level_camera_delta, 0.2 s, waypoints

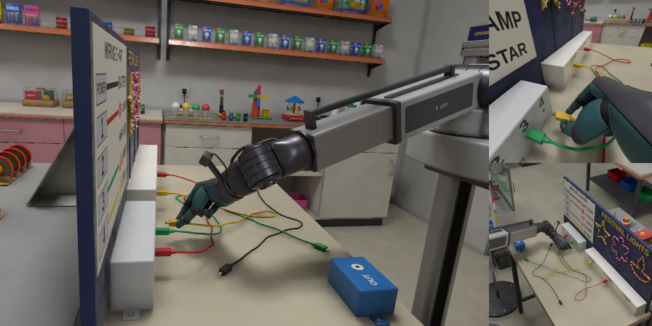R -115 311 747, -59 79 -14, -23 0 97, 0, tips 16 36 122, 16 61 122, 7 32 73, -8 29 66, -17 30 59. Base. Camera 363, 2 23 97, 100 -7 0

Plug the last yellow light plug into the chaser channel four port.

R497500500500500500500t501507498i501494499m500500500r500500498l501500501 B500500500
